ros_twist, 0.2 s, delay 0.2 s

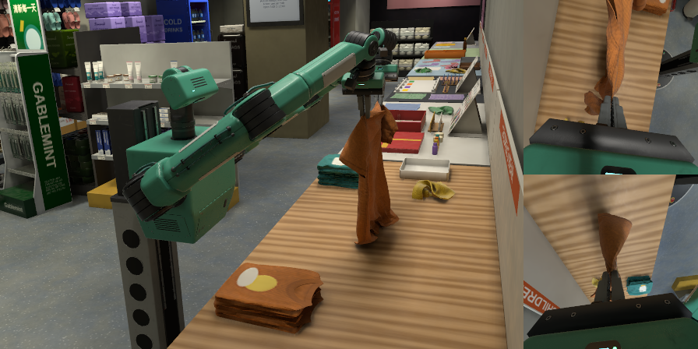R 585 122 425, 1 34 -94, -100 -1 -1, 5. L 584 382 413, 0 -35 -94, -100 -1 0, 3. Base. Camera 847 -1387 727, -35 89 -30, 94 35 -5

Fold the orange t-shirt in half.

right_twist: {linear: {x: -0.024, y: -0.027, z: 0.125}, angular: {x: 0.09, y: 0.04, z: 0.00}}
right_gripper: {position: 0.007}
left_twist: {linear: {x: -0.021, y: -0.026, z: 0.118}, angular: {x: -0.04, y: 0.00, z: 0.00}}
left_gripper: {position: 0.005}
cmd_vel: {linear: {x: 0.000, y: 0.000}, angular: {z: 0.00}}
